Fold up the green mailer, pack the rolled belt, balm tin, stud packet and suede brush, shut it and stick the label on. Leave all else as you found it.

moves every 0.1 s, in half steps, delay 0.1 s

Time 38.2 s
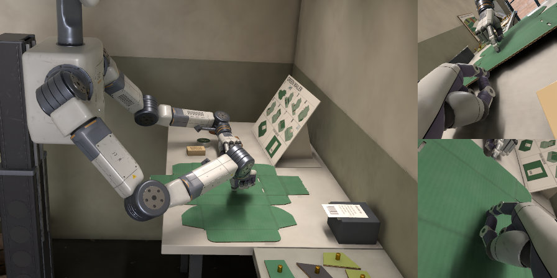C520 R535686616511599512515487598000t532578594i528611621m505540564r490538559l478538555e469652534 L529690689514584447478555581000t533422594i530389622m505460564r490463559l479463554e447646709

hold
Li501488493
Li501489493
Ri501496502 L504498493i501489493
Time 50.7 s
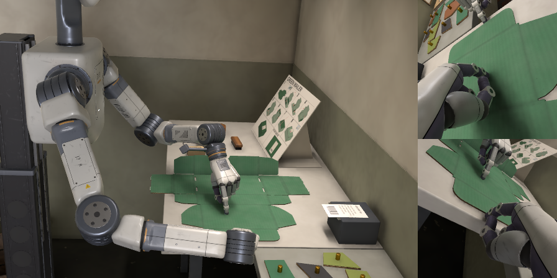C520 R528691531506593537514462591000t532578594i528606623m505540564r490538559l478538555e447644493 L521685600509600500461503592000t533422594i528391622m505460564r490463559l479463554e455656681

R501504514513500497500i503514494 Li501499499
R501500514511498499500i503514494 L500516500i501498499
R503498513513500497500i503513494
R501496514517500495500i503515493 Li501499500
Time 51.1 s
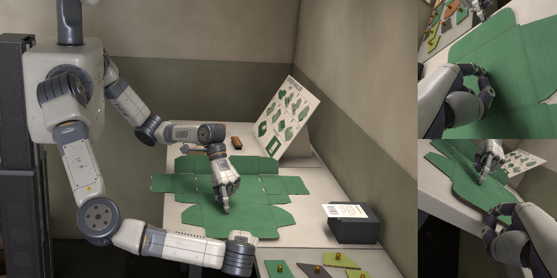C520 R528691532506588546514453587000t532578594i529607623m505540564r490538559l478538555e447646496 L521685600509600500461503592000t533422594i529390621m505460564r490463559l479463554e455656681

R500492516517500495500
R501490514513500497500i502514493
R503490513i502514493 Li501501500
hold
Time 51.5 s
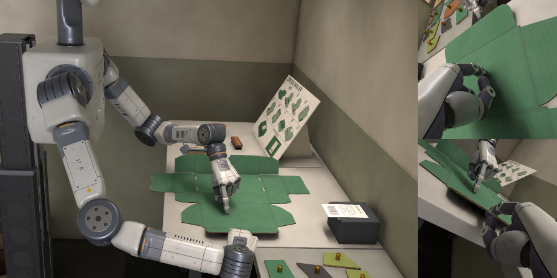C520 R528690534509584554513445583000t532578594i530610621m505540564r490538559l478538555e447648497 L521685600509600500461503592000t533422594i529389621m505460564r490463559l479463554e455656681

Ri501512494 Li501502501
hold
hold
hold
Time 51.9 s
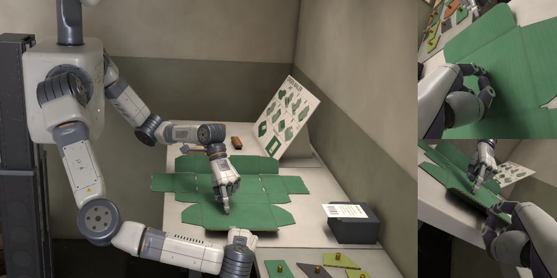C520 R528689534508583555513445582000t532578594i530613620m505540564r490538559l478538555e447648497 L521685600509600500461503592000t533422594i529389621m505460564r490463559l479463554e455656681

hold
R502494517503500500500i501509496 Li501502501
R500488528
R501486534503500500500i501508496
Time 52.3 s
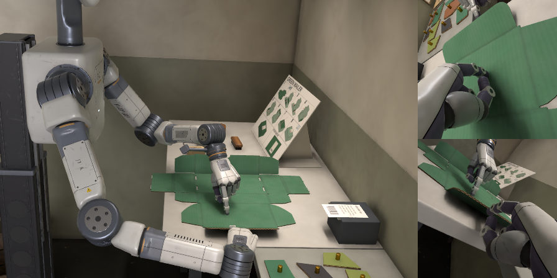C520 R528689535508583556513444582000t532578594i529615619m505540564r490538559l478538555e447648498 L521685600509600500461503592000t533422594i529390621m505460564r490463559l479463554e455656681

R502486533i501506497e493502496
R502484530497500500500 Li501501500
R500480528492500501500i500504498 Li501503500
R499478533489500501500i500503499 Li501502500
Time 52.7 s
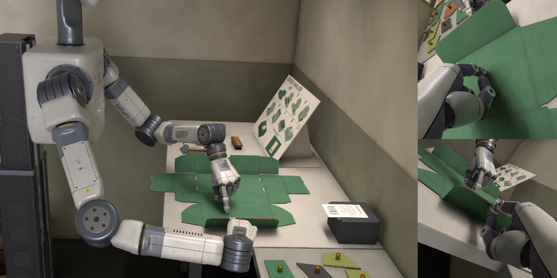C520 R528685541508583555513445582000t532578594i530616619m505540564r490538559l478538555e445648497 L521685600509600500461503592000t533422594i529389621m505460564r490463559l479463554e455656681

R498478540489500501500i500502499 Li501503501
R498484547i500501499
R497490552i500501499
R496504559503500500500i500501500
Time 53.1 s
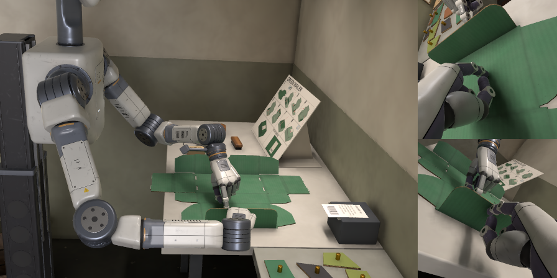C520 R527682548507587550513450586000t532578594i529614620m505540564r490538559l478538555e444648496 L521685600509600500460503592000t533422594i529389621m505460564r490463559l479463554e456656681

R496512559504500498500i501500500 Li501504502
R497510542i501501500
Ri501503499
R502502504i501502499 Li501504501
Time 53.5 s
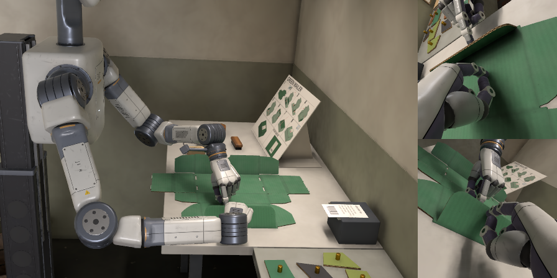C520 R526683557508586551513448585000t532578594i529611621m505540564r490538559l478538555e444651499 L521685600509600500460503592000t533422594i529389621m505460564r490463559l479463554e456656681

R502504501502500501500i501503498
Li501505501
Ri501500500
Ri500498500 Li501505502
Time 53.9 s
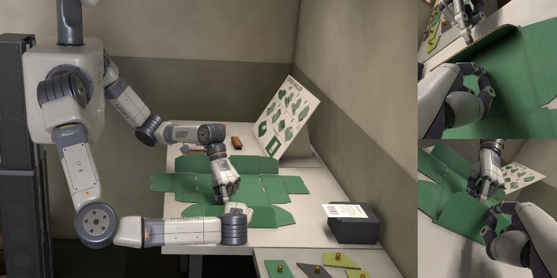C520 R526683557507585552513448584000t532578594i529613620m505540564r490538559l478538555e444651500 L521685600509600500460503592000t533422594i529389621m505460564r490463559l479463554e456656681

R502498491497500500500i500497501 Li501506502
R504490470494500501500
R506490448
R509500438i500497501
R507510441497500500500i500498501 L499500504i501506503
